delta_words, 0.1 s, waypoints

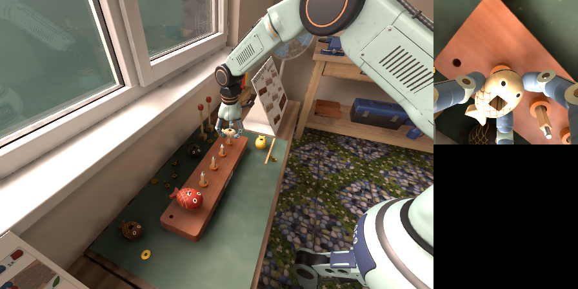R 52 477 667, 5 100 5, -16 6 -98, 39, tips 0 -31 146, 24 12 146, -22 12 146. Base. Camera 592, -1 63 78, 100 1 0

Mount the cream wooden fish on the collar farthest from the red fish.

R right 2 up 2 near 1 tipaway 0 close 15t500513495i494492496m507490496 B500500500
